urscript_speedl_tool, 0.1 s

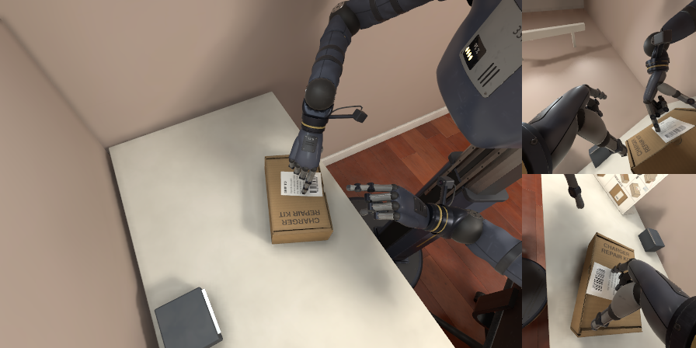R 130 679 419, 3 100 8, -27 9 -96, 72, tips 15 -12 123, 16 106 124, 7 44 75, -10 40 66, -21 39 60. L 218 581 282, -85 49 19, 48 87 -10, 72, tips 15 12 123, 15 -106 124, 6 -44 74, -10 -41 66, -21 -39 60. Base. Camera 776, 0 85 52, 100 0 0

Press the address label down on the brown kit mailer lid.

speedl(in_tool([0.159, -0.041, 0.014, 0.00, 0.00, 0.00]), a=5) # right
rq_move(65) # right
set_thumb([0.000, 0.000, 0.000]) # right
set_index([0.000, 0.000, 0.000]) # right
set_middle([0.000, 0.000, 0.000]) # right
set_ring([0.000, 0.000, 0.000]) # right
set_little([0.000, 0.000, 0.000]) # right
speedl(in_tool([0.000, 0.000, 0.000, 0.00, 0.00, 0.00]), a=5) # left
rq_move(64) # left
set_thumb([0.000, 0.000, 0.000]) # left
set_index([0.000, 0.000, 0.000]) # left
set_middle([0.000, 0.000, 0.000]) # left
set_ring([0.000, 0.000, 0.000]) # left
set_little([0.000, 0.000, 0.000]) # left
set_base([0.000, 0.000, 0.00])
